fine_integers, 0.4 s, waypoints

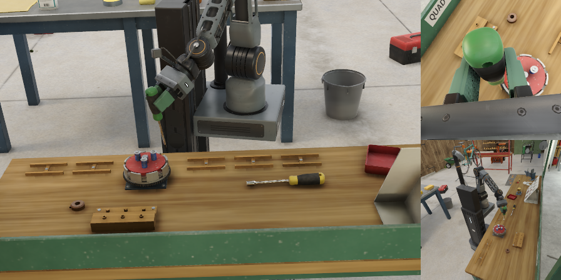R -119 -422 1077, -55 -64 -54, -76 65 0, 33. Base. Camera 357 -1747 1740, -21 84 -49, 98 22 -4
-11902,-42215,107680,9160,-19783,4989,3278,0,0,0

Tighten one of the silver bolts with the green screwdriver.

-17172,-41535,107880,8048,-18580,5132,39,-1,0,2
